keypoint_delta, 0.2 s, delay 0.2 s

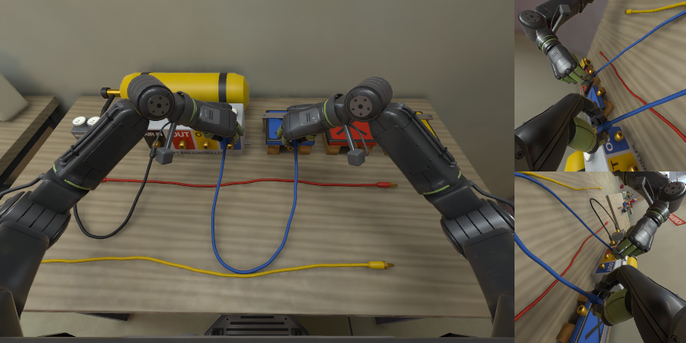R 95 440 430, 1 89 46, -100 1 -1, 11, tips 15 31 124, 24 57 126, 7 57 125, -10 43 56, -22 41 51. L -84 436 433, 0 88 47, -100 0 0, 12, tips 15 -34 123, 24 -61 124, 7 -61 125, -10 -43 56, -22 -41 51. Base. Head 0 53. Camera 1418, 0 80 60, 100 0 0

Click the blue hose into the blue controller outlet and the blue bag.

R500499499488500499511500500t503521493i498492497m499489495r500500500l501499501 L499500500511500500488500500t504483494i499508497m499509496r500500500l500500500 B500500500
